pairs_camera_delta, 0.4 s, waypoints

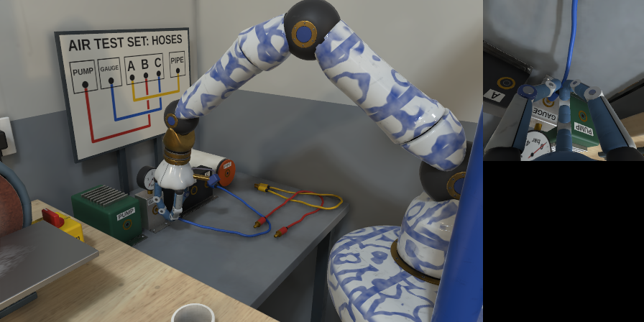R -171 127 925, -18 88 45, -54 29 -79, 1, tips 0 -13 148, 7 3 147, -3 4 148. Base. Camera 506, 1 -93 -36

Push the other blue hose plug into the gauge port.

position x=-4 y=-1 z=+3 rotation rx=+0.7 ry=-0.6 rz=+1.2 grip=+53 thumb thumb_x=+0 thumb_y=+37 thumb_z=-28 index index_x=-40 index_y=-22 index_z=-45 middle middle_x=+40 middle_y=-25 middle_z=-48 | base forward=+0 left=+0 turn_left=+0.0
